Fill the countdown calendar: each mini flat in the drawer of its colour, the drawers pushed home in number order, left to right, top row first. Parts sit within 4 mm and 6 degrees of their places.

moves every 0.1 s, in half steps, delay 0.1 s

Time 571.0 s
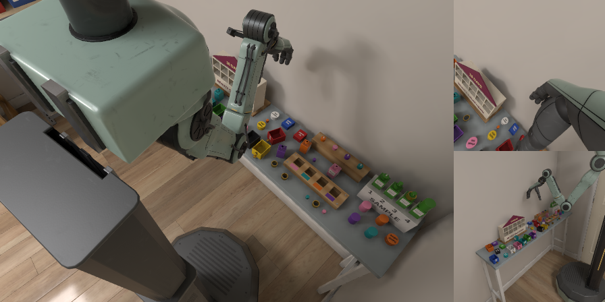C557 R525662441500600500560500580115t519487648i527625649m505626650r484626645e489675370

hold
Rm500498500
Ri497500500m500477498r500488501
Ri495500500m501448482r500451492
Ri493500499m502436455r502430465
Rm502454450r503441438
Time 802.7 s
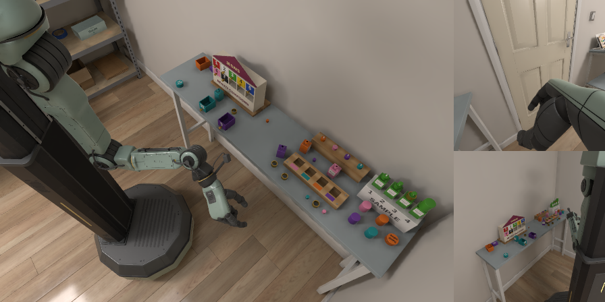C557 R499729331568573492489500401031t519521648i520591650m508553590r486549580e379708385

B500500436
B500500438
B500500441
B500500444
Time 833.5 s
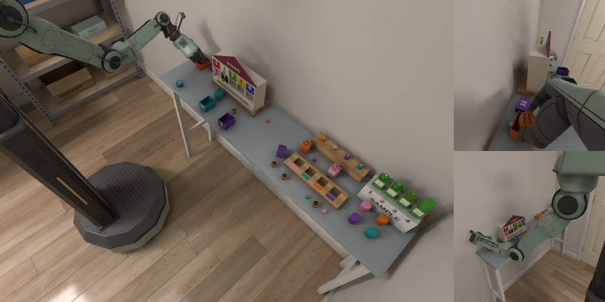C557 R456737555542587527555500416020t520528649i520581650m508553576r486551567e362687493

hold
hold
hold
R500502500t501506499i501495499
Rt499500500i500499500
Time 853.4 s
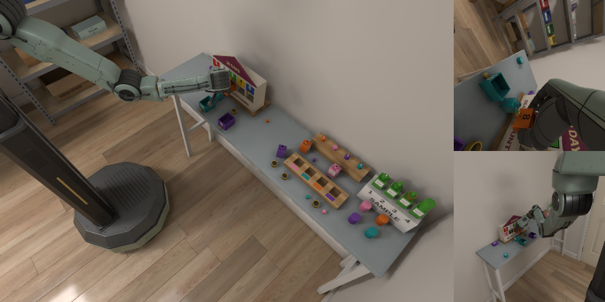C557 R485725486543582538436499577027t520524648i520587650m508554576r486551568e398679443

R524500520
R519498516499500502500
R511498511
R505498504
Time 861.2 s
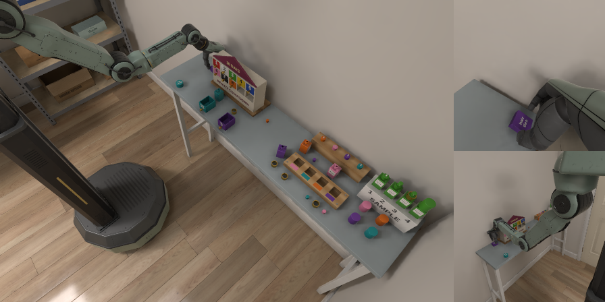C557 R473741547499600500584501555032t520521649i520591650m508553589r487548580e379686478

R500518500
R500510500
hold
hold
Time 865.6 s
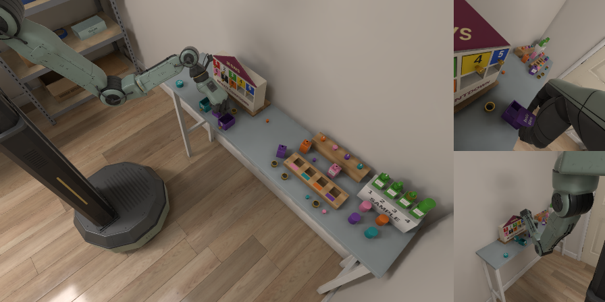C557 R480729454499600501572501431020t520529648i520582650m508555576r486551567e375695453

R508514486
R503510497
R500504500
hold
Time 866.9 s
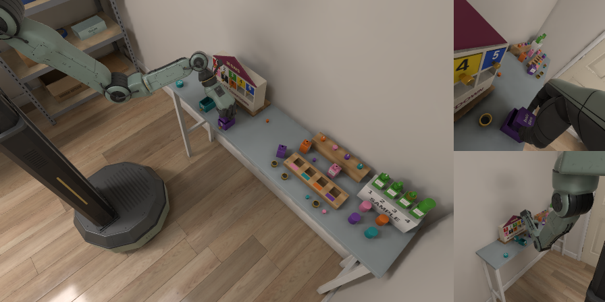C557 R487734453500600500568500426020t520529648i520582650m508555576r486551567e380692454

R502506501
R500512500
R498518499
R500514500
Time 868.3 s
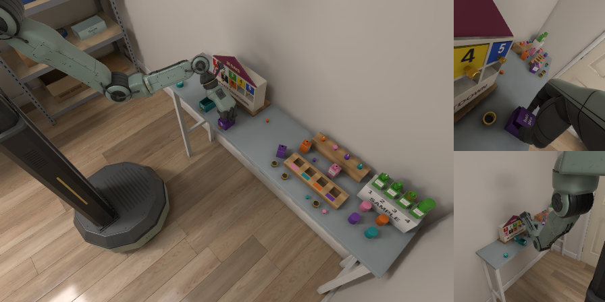C557 R488738453500600500568500426022t520528649i520584650m508555576r486551567e380692454

Rt500499500
Rt500497500i500503500
R498494499t500492500i500507500m500499504r500499504
R497488497503500497500t500490500i500510500m500498508r500499506
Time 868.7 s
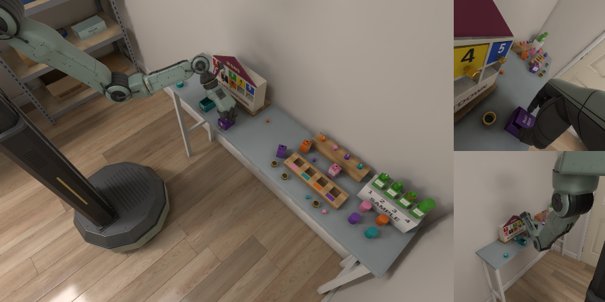C557 R488738453500600500568500426025t519526649i520586650m508554576r486551567e380692454

R496490494508500490500i500508500m500498509r500499507
R493498491512500486500m500499508r500499507
R489502489516500483500i500502500m500500506r500499506
R489502489516500481500r500499504
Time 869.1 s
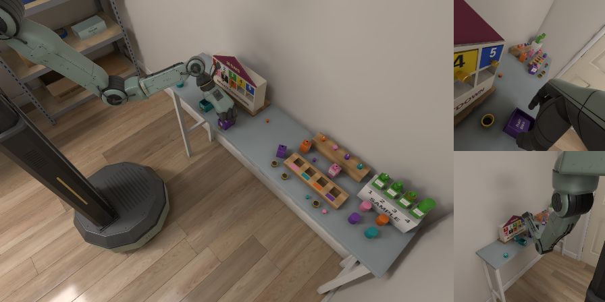C557 R487737452508599507568500427037t519517649i520595650m508552586r487549576e376695452

R489502489518500481500r500499502
R489500489518500481500m500500501r500499501
R489500489516500481500
R488500491516500483500
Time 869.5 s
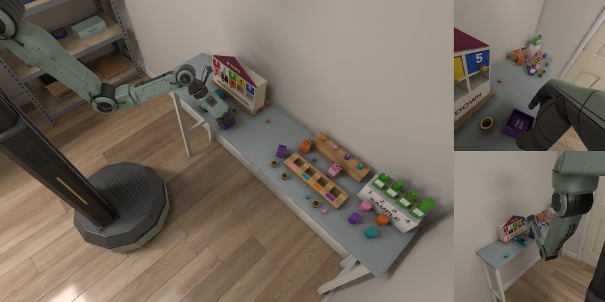C557 R485737450522596520568500427038t519516649i520595650m508552589r487548579e366700448

R488498491516500483500
R490498494515498484500
R490500494514498486500
R490500494513500488500
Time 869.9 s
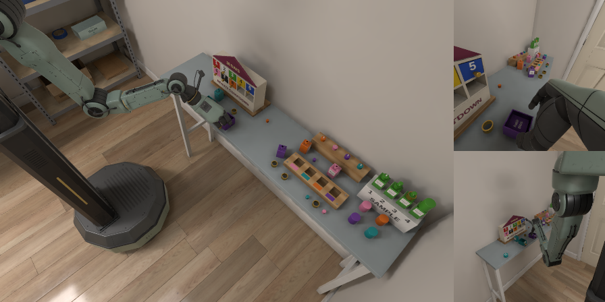C557 R483736449533589531568500427038t519516649i520595650m508552589r487548579e357703445

R493500495508500490500
R496504499505500493500
R498502499
hold
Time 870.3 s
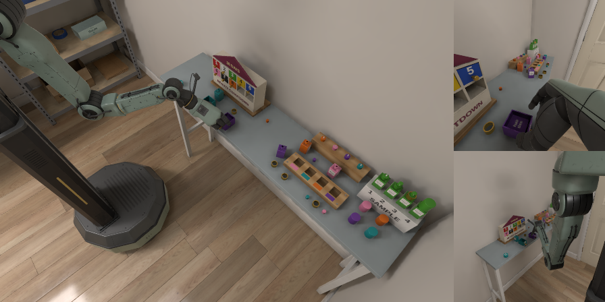C557 R482736449539585536568500427038t519516649i520595650m508552589r487548579e352705443

hold
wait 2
R500510500
R499520502
R499528502
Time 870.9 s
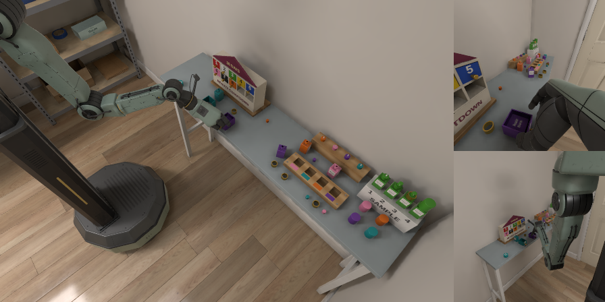C557 R482738449538585536568500427038t519516649i520595650m508552589r487548579e352705443

R500532500
R500524500
R500514500
R499506502
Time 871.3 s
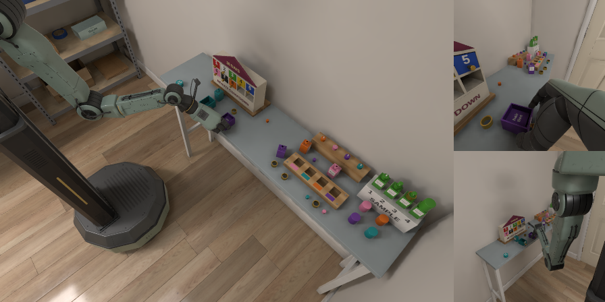C557 R482743449538585536568500427038t519516649i520595650m508552589r487548579e351705443

hold
R500500500
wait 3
Rt500504500i500497500
Rt500505500i500495500
Rt500505500
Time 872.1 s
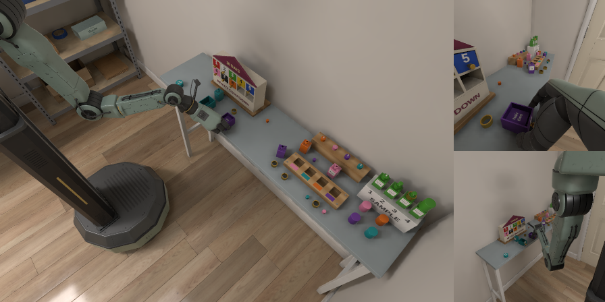C557 R482744449538585536568500427037t519517649i520595650m508552589r487548579e351705443

Rt500504500i500495500
Rt500504500i500495500
Ri500495500
Rt500502500i500497500
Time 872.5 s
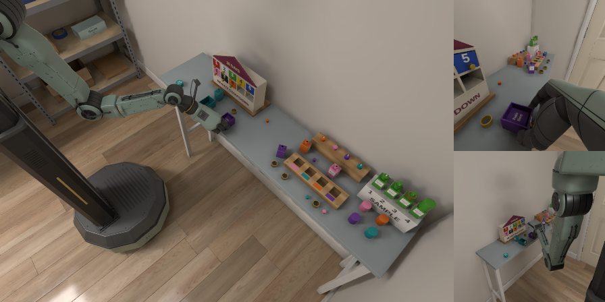C557 R482744449539585536568500427029t519522649i520589650m508552589r487548579e351705443

Rt501507499i501492499m500500498r500501498
Rt501514497i502487497m500499496r500500496
Rt501515497i502485497
R498498499503500499500t501516497i502484497m500500496r500500497
R498496499504500495500m500500496r500500497
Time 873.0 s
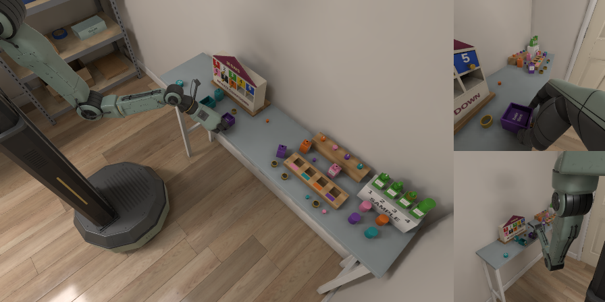C557 R482744449539585537568500427026t519524648i520587650m508552585r487548575e351705443

R498492499504500495500m500500496r500500497
R500484500m500500496r500501497
R502474505m500500496r500501497
R507462516500502500500
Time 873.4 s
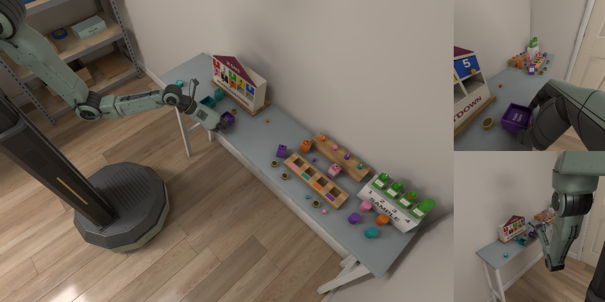C557 R482741449541583538568500427026t519524648i520587650m508552580r487549572e350705443

R514454534m500501497r500501497
R522456558501504498500
R522462569501506498500
R520462568m500501498r500502498
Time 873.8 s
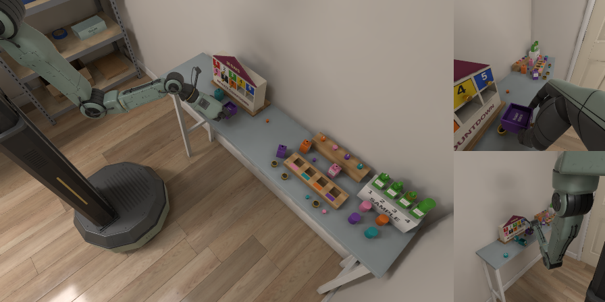C557 R486731460543583537566500425027t519524648i520587650m508553577r487550569e356704447

R516466556500502500500
R513472544
R512482530502500501500
R510492517
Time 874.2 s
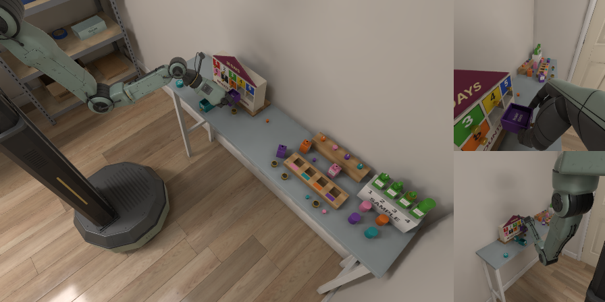C557 R489725470543583536565500424027t519524648i520587650m508554575r486552567e360702450

R507496509
hold
R501500503
hold
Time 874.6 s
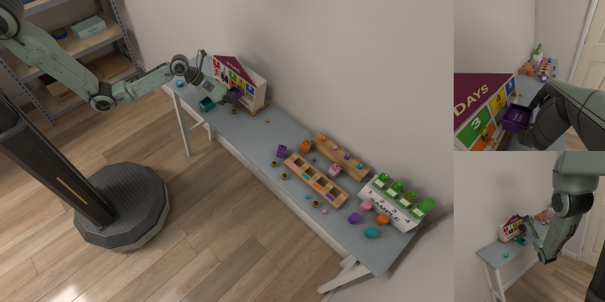C557 R490725471543582537565500424027t519524648i520587650m508554575r486552567e362701451

R500500500
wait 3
R504498501500502500500
R510500506
R514500512
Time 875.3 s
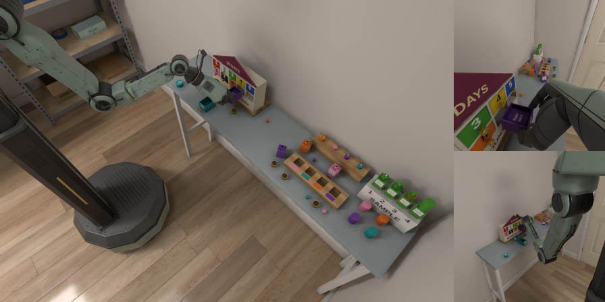C557 R491725471543582537565500424027t519524648i520587650m508554575r486552567e363701451

R514500512498502499500
R513498510
R508498507
R503498503
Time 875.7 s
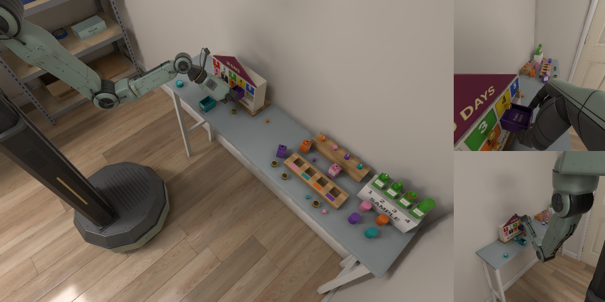C557 R494725474544583536564499423027t519524648i520587650m508554575r486552567e366700453

hold
hold
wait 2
R508500507499500502500
R516498513
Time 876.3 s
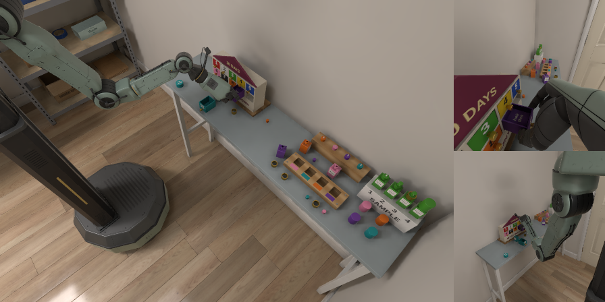C557 R494725474544583536564499423027t519524648i520587650m508554575r486552567e366700453

R522498520
R523500522
R521498517
R513498510
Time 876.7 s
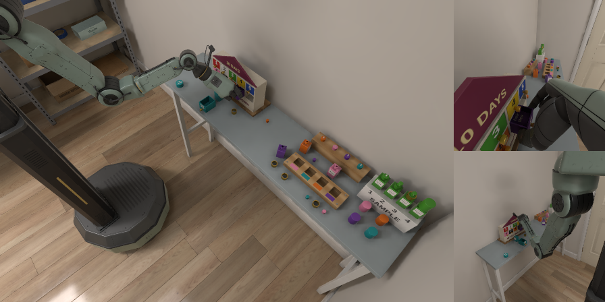C557 R499725478543583535564500423027t519524648i520587650m508554575r486552567e371697455

R505498504502498501500
hold
R499498497500500500500
R498500499
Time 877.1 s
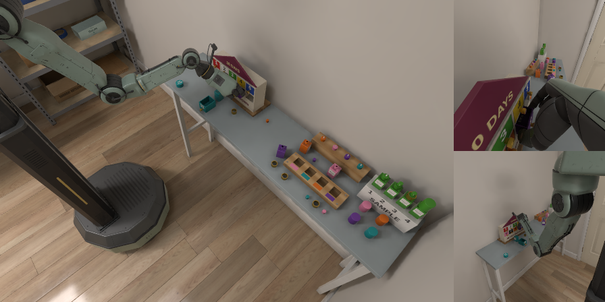C557 R500724480542583536564501424027t519524648i520587650m508554575r486552567e373696456

hold
R500500500t502512498i501488498
R502500501t500504500i500496500
Rt500499500i500501500
